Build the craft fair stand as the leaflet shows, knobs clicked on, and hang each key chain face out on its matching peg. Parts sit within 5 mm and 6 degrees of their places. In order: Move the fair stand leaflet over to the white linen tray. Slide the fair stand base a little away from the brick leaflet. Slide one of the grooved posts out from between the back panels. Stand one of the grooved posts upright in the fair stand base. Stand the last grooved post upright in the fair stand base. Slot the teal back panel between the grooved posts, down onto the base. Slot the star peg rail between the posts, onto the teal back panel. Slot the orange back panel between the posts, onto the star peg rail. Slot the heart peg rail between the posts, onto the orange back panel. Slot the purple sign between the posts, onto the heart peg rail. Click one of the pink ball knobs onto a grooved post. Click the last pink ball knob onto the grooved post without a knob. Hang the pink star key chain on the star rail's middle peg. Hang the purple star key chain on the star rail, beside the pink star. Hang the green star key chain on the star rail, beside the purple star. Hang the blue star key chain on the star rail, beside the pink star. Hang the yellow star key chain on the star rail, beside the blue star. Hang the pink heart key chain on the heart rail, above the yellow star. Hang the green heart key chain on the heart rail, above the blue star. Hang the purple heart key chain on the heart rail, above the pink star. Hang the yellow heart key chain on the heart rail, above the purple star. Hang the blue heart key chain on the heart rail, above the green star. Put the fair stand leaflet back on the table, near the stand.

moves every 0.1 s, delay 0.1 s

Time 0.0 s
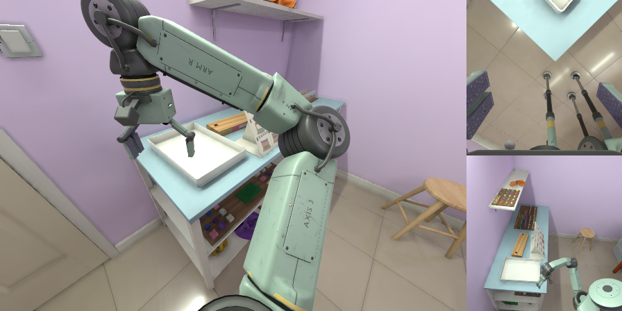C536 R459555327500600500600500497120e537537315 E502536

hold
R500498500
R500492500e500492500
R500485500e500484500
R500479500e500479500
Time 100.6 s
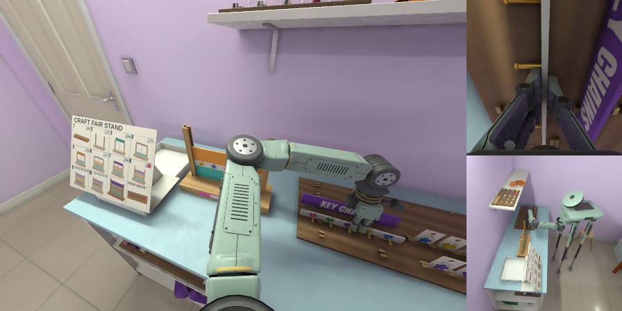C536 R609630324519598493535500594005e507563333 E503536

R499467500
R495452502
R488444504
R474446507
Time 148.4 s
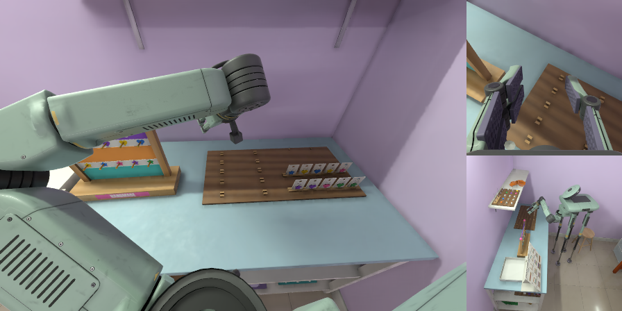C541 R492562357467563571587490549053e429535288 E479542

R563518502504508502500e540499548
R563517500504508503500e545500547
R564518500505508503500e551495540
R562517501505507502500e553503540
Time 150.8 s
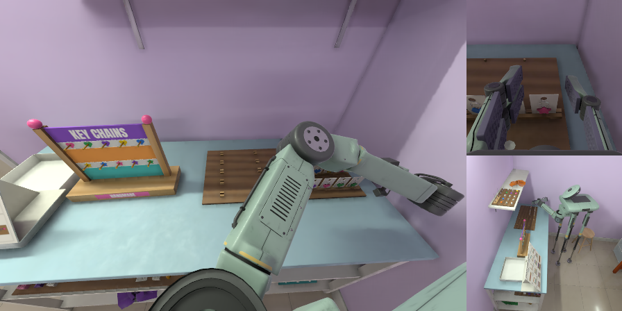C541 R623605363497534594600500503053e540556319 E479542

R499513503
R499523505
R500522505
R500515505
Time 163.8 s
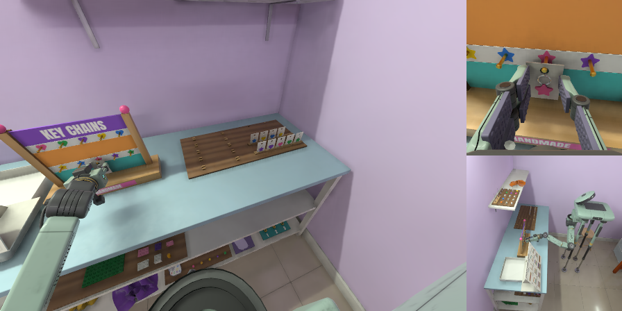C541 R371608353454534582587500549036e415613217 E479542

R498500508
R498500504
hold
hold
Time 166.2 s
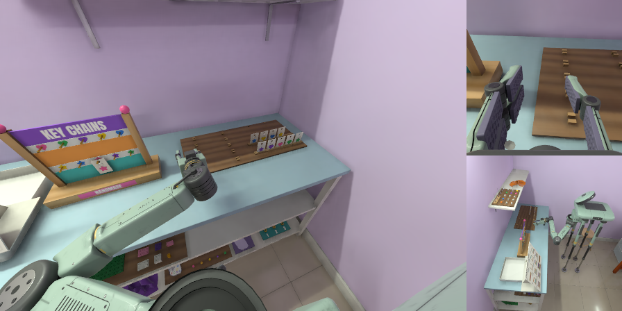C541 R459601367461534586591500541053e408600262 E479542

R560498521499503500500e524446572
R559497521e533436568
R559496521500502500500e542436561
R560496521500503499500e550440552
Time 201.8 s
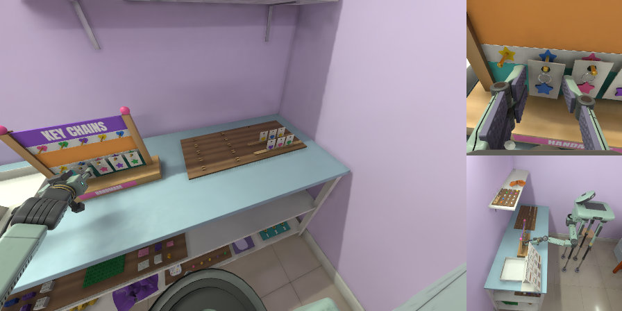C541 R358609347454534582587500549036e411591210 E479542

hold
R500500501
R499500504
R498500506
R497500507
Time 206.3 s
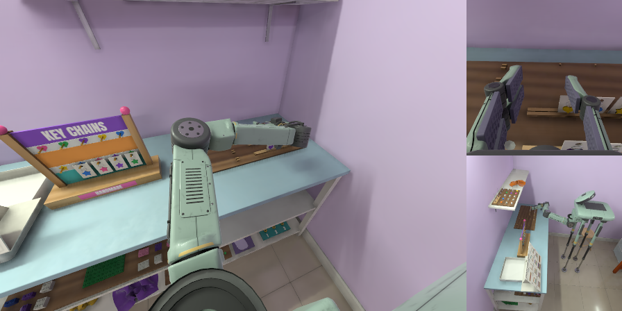C541 R538597416465534587593500537053e476561332 E479542

R555506528500502500500e558514505
R551515529500502500500e560512500
R543521527e555514496
R529520520
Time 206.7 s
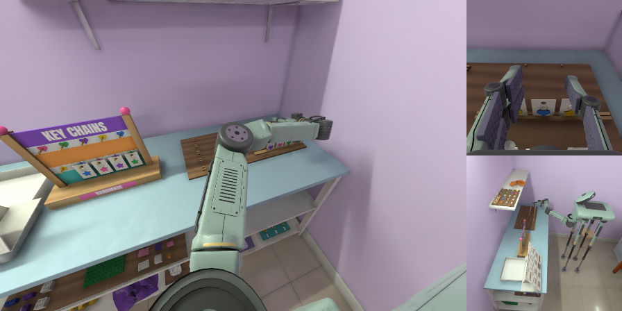C541 R563599428466534588593500536053e504566334 E479542

R518518514
R507512508
hold
hold
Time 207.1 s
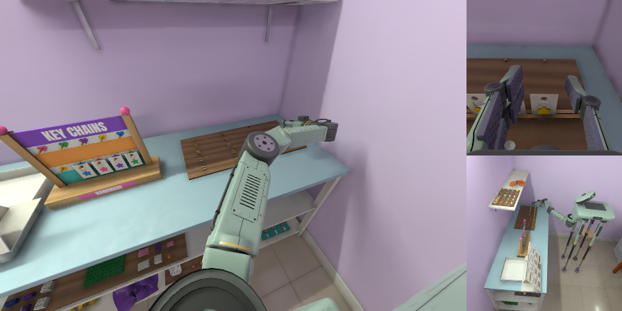C541 R573605434467534588594500535053e518571332 E479542

hold
hold
hold
R500501501
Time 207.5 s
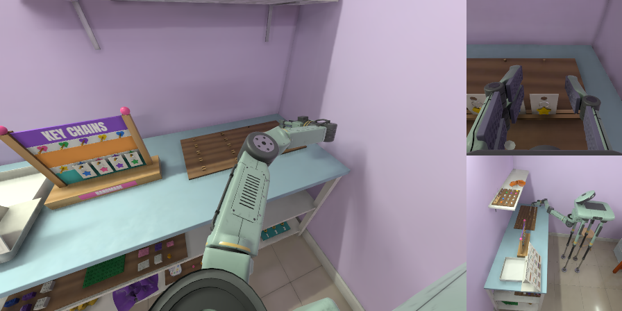C541 R572606435467534588594500535053e517572332 E479542

hold
hold
hold
R499513502
R498525504e505506499
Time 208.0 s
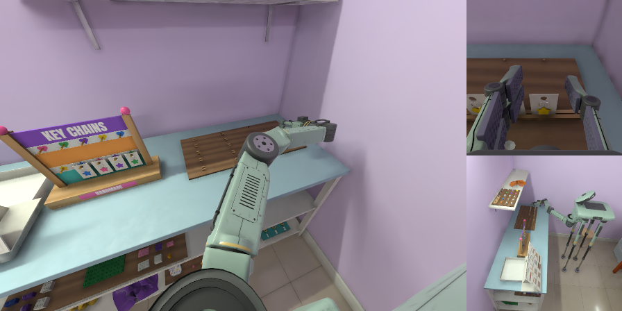C541 R572606435467534588594500535053e517572332 E479542

R498524506
R498513505
R498508504
R499505504
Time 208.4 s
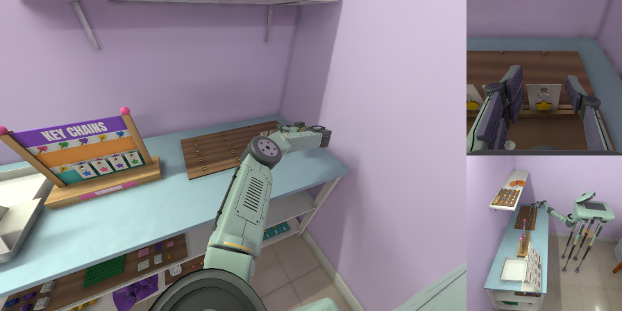C541 R572615437467534588594500535053e519575332 E479542

R499503503
hold
hold
R499500500500500500490
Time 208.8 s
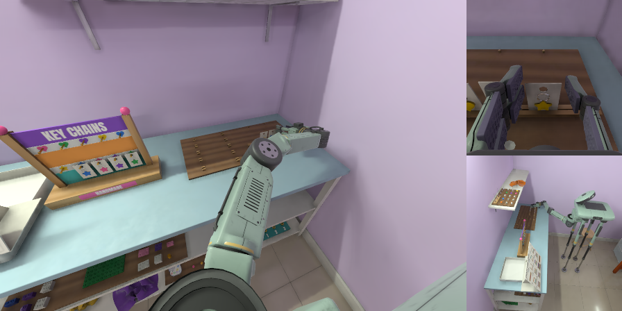C541 R571616438468534588594500535052e520576332 E479542

hold
hold
hold
hold
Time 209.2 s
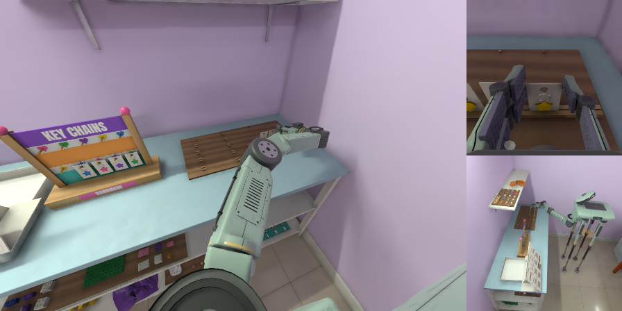C541 R571616438468534588594500535046e520576332 E479542

hold
R500500500500500500496
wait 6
R501499500
hold
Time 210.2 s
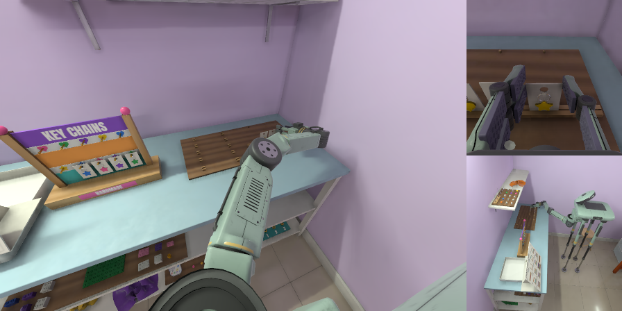C541 R571616438467534588594500535045e520576332 E479542

hold
hold
R500494500
R500486500
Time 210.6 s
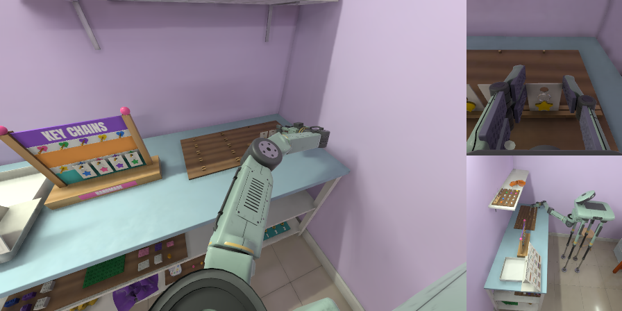C541 R571616438467534588594500535045e520576332 E479542

R499477500
R500471500
R500463500
R500458500
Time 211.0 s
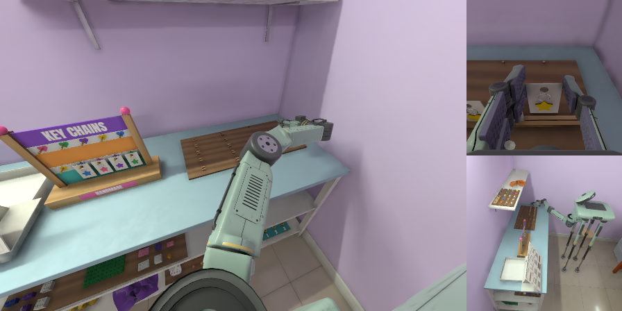C541 R571605438468534588594500535045e519571332 E479542

R499464500
R500476500
R500489501
R500497500
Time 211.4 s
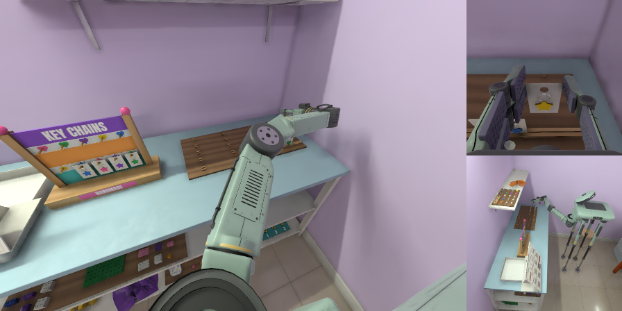C541 R571591438468534588594500535045e518564331 E479542

R500500500
hold
B500500501
B500500509
B500500525
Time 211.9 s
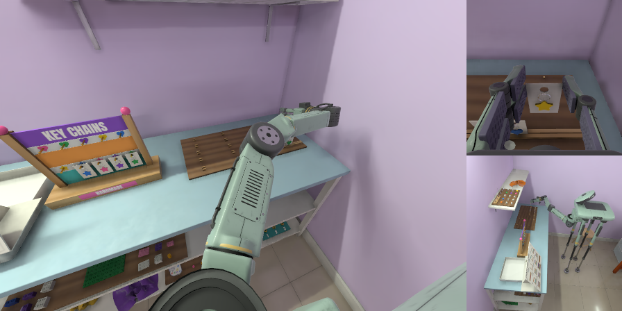C541 R571591438467534588594500535045e519563331 E479542

B499500541
B499500554
B499500560
B499500561
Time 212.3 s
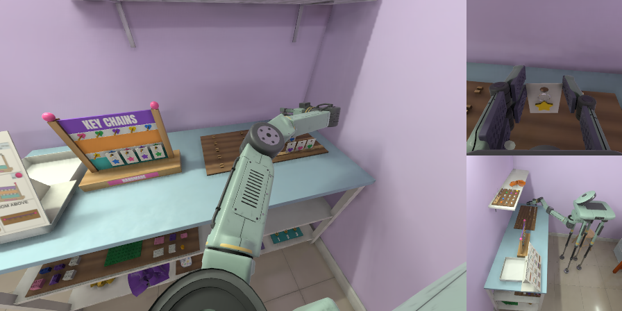C541 R571591438467534588594500535045e522563331 E479542

B499500558
B499500547
B499500535
B499500516
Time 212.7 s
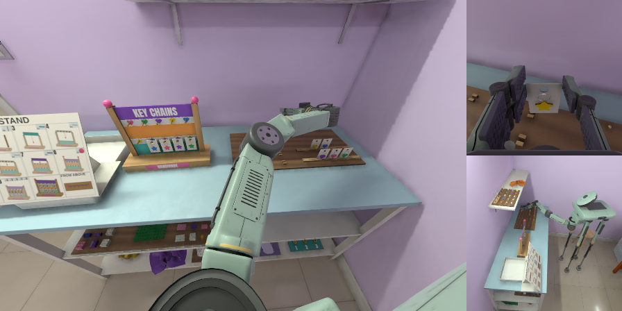C541 R571591438468534588594500534045e520563331 E479542

hold
hold
hold
hold
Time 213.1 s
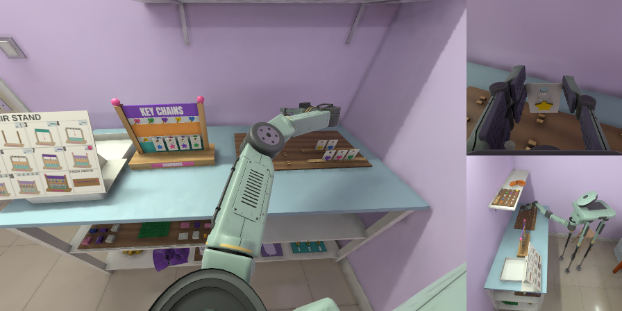C541 R571591438467534588594500535045e518563331 E479542

hold
hold
R487501493
R472502484500501500500
R456502477500502500500
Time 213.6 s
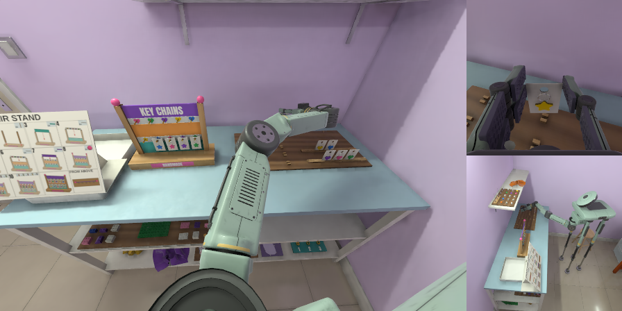C541 R568592436468534588594500534045e515562331 E479542

R447502471499503500500
R443503469499502500500
R443503469499502500500
R443503469499502500500e438485483
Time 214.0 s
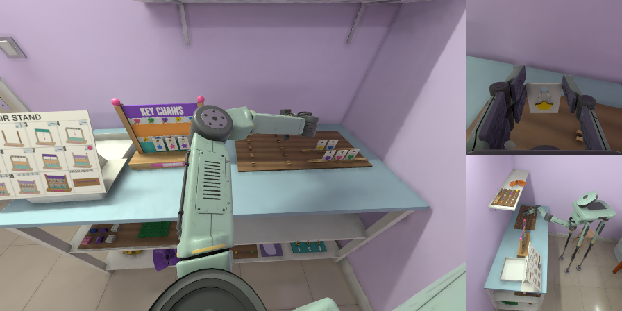C541 R545593423472534590595500530045e486552331 E479542

R441503468499502500500e436489478
R441504469500502500500e435500475
R441503470500502500500e437502470
R442503471499502500500e440503465
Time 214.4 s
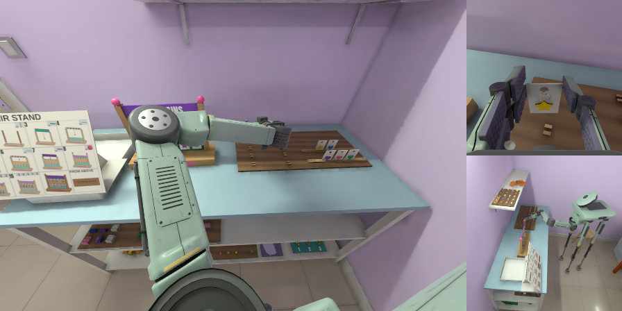C541 R520594410476535591597500526045e458548322 E479542

R441503472500502500500e440510460
R439504474500502500500e443509453
R439504475500503500500
R438503476500503500500
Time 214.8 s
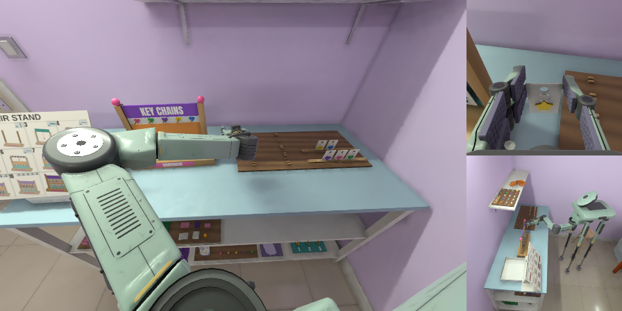C541 R494596398479535591597500522045e432551304 E479542

R438503477500503500500e456511435
R438504479500503500500e460520432
R436504480500503500500e469516430
R437503482500503500500
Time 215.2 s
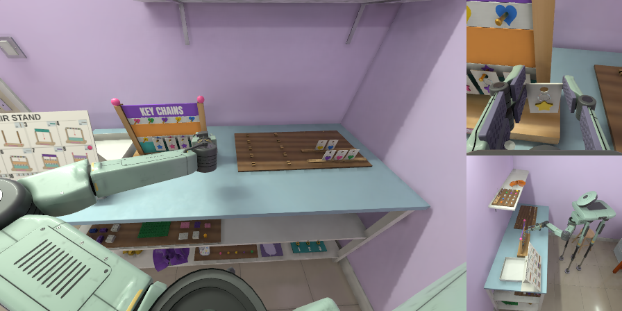C541 R466597388484535592598500518045e413554276 E479542

R438503484500503500500e486513437
R435504484500503500500e491517440
R435504485500503500500e495516445
R436504486500503500500e500510455
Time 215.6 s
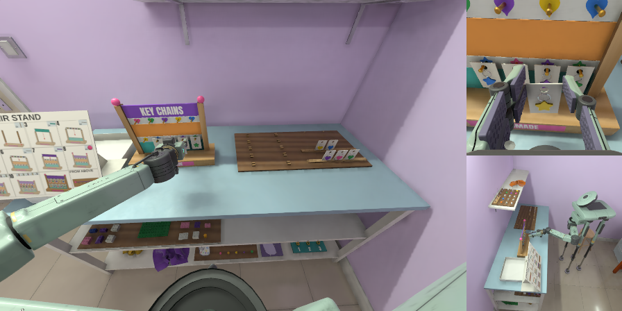C541 R439599381488535593599500513045e406560248 E479542

R436504487500503500500e502506461
R438504489500503500500e505492475
R440504494500502500500e507477491
R452505509499502500500e504478512
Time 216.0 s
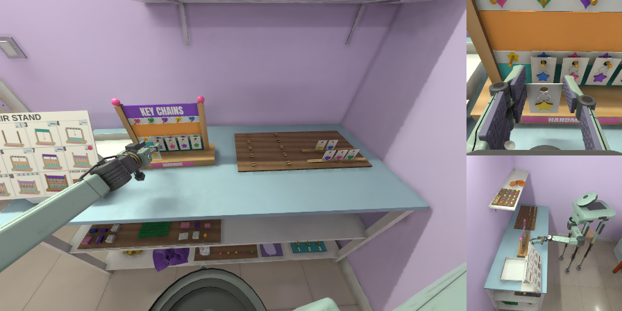C541 R411601376492535593600500508045e407561231 E479542

R467505524e499490528
R483505529e498496531
R494504524
R500502515
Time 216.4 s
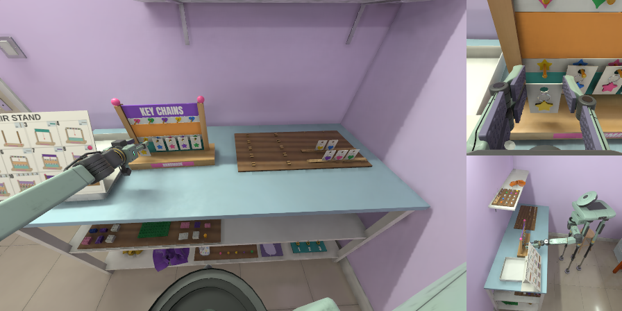C541 R398603386494536593600500507045e407555243 E479542

hold
hold
hold
R500500505501500500500
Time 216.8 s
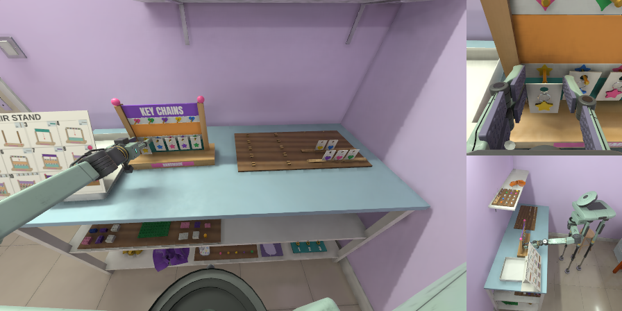C541 R398603387493536593600500507045e407555244 E479542

R500501509502499501500
R500502509
R500502506501500500510
R500501503501500500507
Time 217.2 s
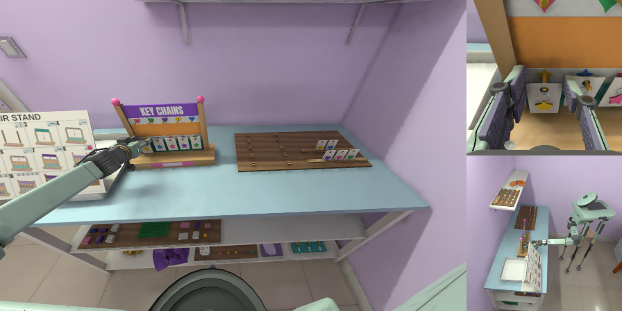C541 R398604391493534594600500508047e406560246 E479542

R500501501500500500500
hold
R500501500
R501504498500498500500
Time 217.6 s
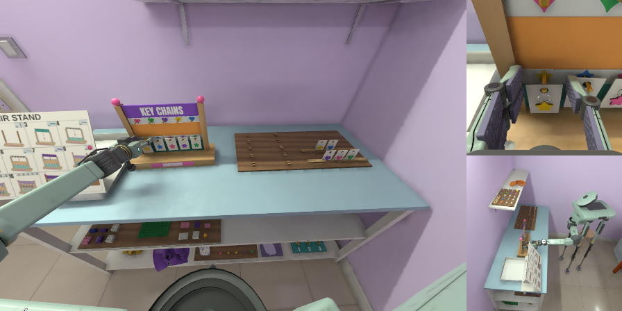C541 R398604391493534594600500508053e406560246 E479542

R501507495500495500500
R501508494500494500500
R501508494500494500500
R501508494500495500500
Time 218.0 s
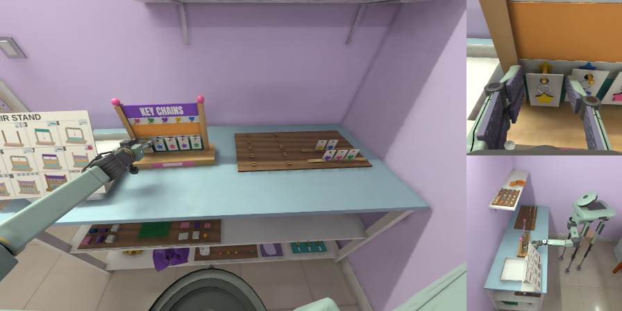C541 R399607389485534593599501516053e404569243 E479542

R501507495500496500500
R501504497500497500500
hold
hold
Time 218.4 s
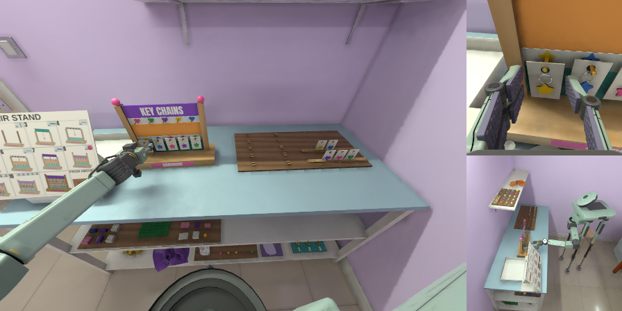C541 R399609387481534592598501520053e404574242 E479542

R500500500500500500483
hold
hold
hold
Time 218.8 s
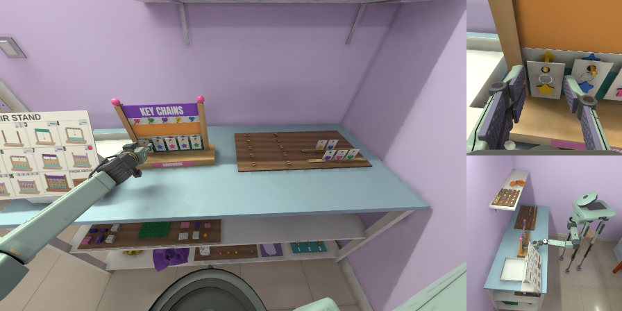C541 R399609387481534592598501520040e404574242 E479542

hold
hold
R500500501
R500500504
R500500506
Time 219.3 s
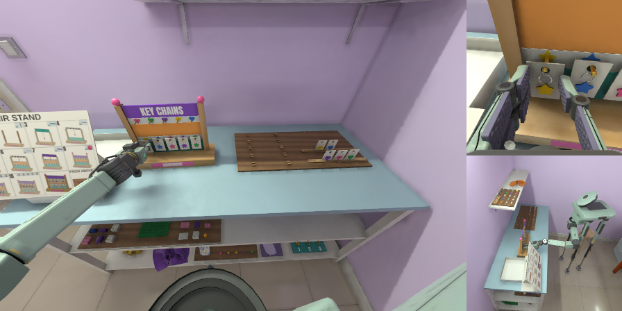C541 R399609388481534592598501520036e404574242 E479542

R499500508
R499500507
R500500504
hold
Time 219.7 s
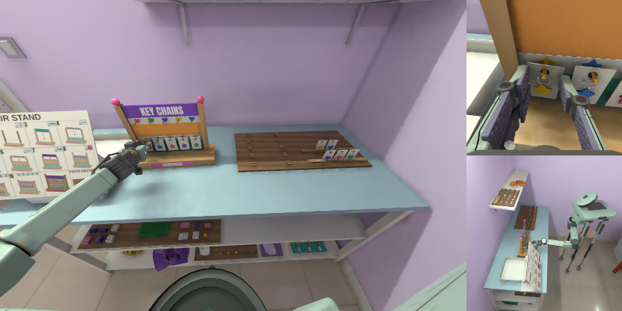C541 R399609391481534592598501520036e404574245 E479542

hold
hold
hold
R501498486
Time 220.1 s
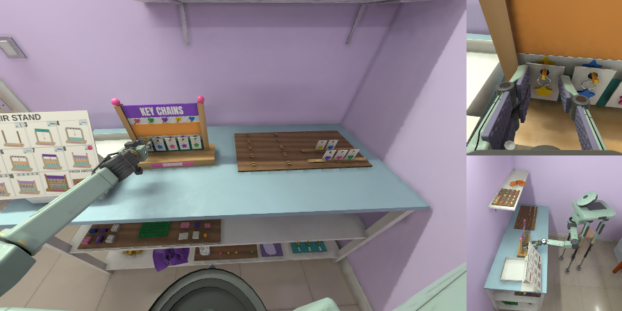C541 R399609391481534592598501520036e404574245 E479542

R504497470500500500517
R513495461
R525495462500501499500
R542496474500502500500
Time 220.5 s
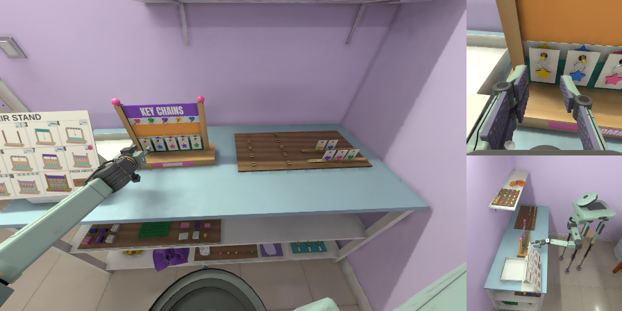C541 R403608378481534592598500520044e404574235 E479542

R555497490500502500500
R563498499
R564498502500501500500
R566498503500502500500
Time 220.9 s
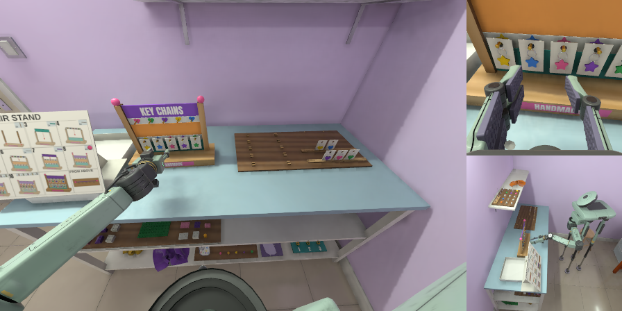C541 R427606373483534592598500518053e405579231 E479542

R564497503500502500500
R564497503500502500500
R565498503
R565498503500501500500
